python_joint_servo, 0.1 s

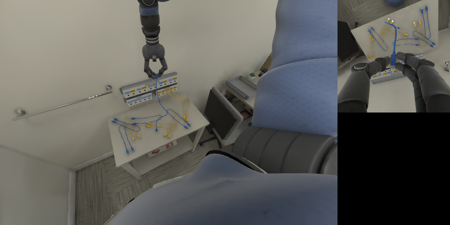R joints 133 39 -126 118 -70 20 96, 690 -243 531, 8 -4 -100, 39 92 0, 10, tips 0 -18 176, 15 15 178, -15 14 178. Torso joints 881. Base. Head -27 51. Camera 124 -41 911, 56 -28 -78, -45 -89 0
arm.servo_j([2.323, 0.687, -2.195, 2.063, -1.229, 0.356, 1.667])
arm.gripper.move(0.010)
arm.move_thumb(0.000, -0.018, 0.176)
arm.move_index(0.015, 0.015, 0.178)
arm.move_middle(-0.015, 0.014, 0.178)
torso.move(0.881)
base.move(0.000, 0.000, 0.000)
head.move(-0.470, 0.889)

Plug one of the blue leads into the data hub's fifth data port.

arm.servo_j([2.241, 0.698, -2.242, 2.023, -1.173, 0.270, 1.586])
arm.gripper.move(0.000)
arm.move_thumb(0.000, -0.002, 0.169)
arm.move_index(0.015, 0.001, 0.172)
arm.move_middle(-0.015, 0.003, 0.174)
